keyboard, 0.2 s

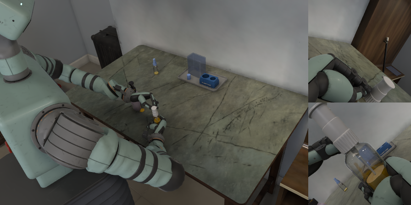R -122 799 874, -53 -7 84, 85 -3 53, 0, tips -17 19 86, 17 29 64, 5 25 61. L -103 732 836, 47 34 -82, -87 0 -50, 0, tips 11 -41 102, 18 -40 104, 3 -44 105. Base. Camera 887, -9 64 76, 99 14 0

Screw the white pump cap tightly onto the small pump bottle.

L> thumb 3 -13 -13 index -1 9 -8 middle 0 5 -4
